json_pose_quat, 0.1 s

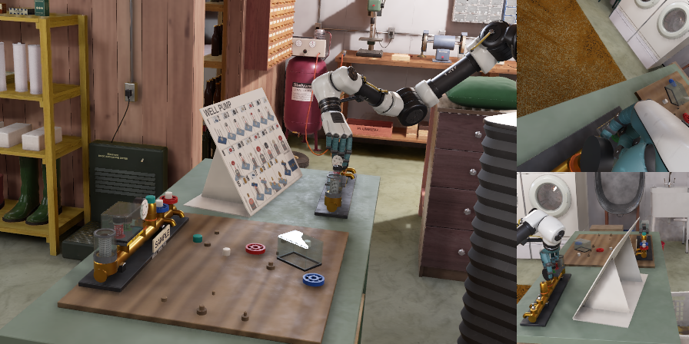R 467 -405 990, 1 -1 -100, 41 91 0, 35, tips 15 12 124, 15 81 126, 7 43 74, -10 40 66, -22 39 60. Base. Camera 1891 809 1482, -65 -71 -28, -75 66 4
{"arm": {"position": [0.467, -0.405, 0.990], "rotation": [0.005, 0.212, 0.977, -0.004], "gripper": 0.035, "thumb": [0.015, 0.012, 0.124], "index": [0.015, 0.081, 0.126], "middle": [0.007, 0.043, 0.074], "ring": [-0.010, 0.040, 0.066], "little": [-0.022, 0.039, 0.060]}, "base": [0.000, 0.000, 0.000]}

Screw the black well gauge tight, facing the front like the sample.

{"arm": {"position": [0.468, -0.402, 0.991], "rotation": [-0.001, 0.058, 0.998, -0.001], "index": [0.016, 0.082, 0.126], "ring": [-0.010, 0.040, 0.065], "little": [-0.021, 0.039, 0.060]}}
